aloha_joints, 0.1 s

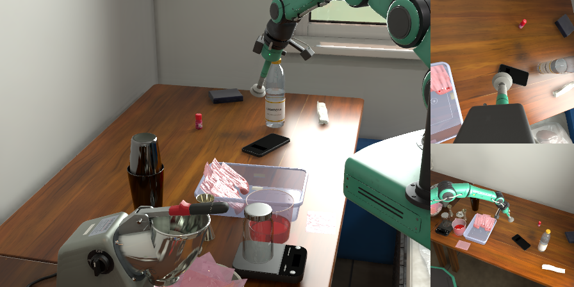R joints 3 49 12 56 4 37 -46, 753 -24 213, 44 1 -90, 59 -76 28, 40. Torso joints 733. Camera -673 908 816, 80 -45 -41, -50 -87 -2
[0.051, 0.861, 0.211, 0.973, 0.064, 0.643, -0.807, 1.00, 0.733]

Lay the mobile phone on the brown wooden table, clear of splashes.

[0.073, 1.036, 0.124, 0.776, 0.016, 0.712, -0.787, 1.00, 0.733]
